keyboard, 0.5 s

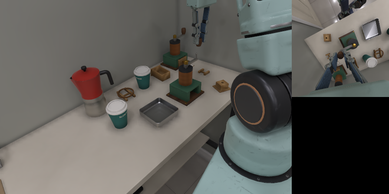R 186 296 772, 0 100 -1, -85 -1 -53, 24. Base. Camera 543, -6 59 80, 99 10 0

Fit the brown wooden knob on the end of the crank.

> a2 f25 w10 x24
